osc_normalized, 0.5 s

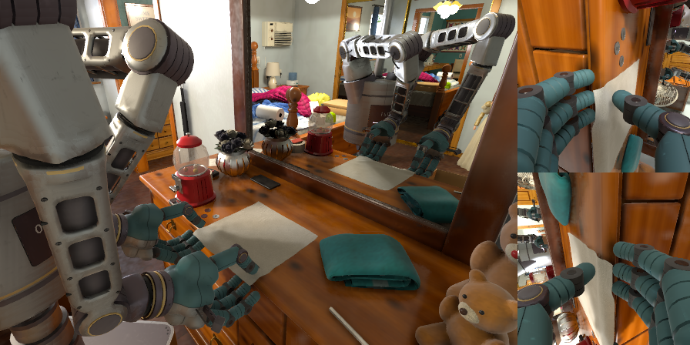R 672 -19 13, 61 64 -46, -33 -33 -89, 28, tips 0 -29 231, 37 27 235, 0 27 235, -37 27 235. L 484 168 14, 61 64 -47, 33 33 88, 27, tips 0 29 231, 37 -27 234, 0 -26 234, -37 -26 234. Camera 748 -547 562, -7 90 -42, 100 7 -1

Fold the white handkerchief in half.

[0.014, 0.015, 0.104, 0.000, 0.000, 0.000, 0.72, 0.000, 0.000, 0.000, 0.000, 0.000, 0.000, 0.000, 0.000, 0.000, 0.000, 0.000, 0.000, 0.016, 0.024, 0.098, 0.000, 0.000, 0.000, 0.73, 0.000, 0.000, 0.000, 0.000, 0.000, 0.000, 0.000, 0.000, 0.000, 0.000, 0.000, 0.000]
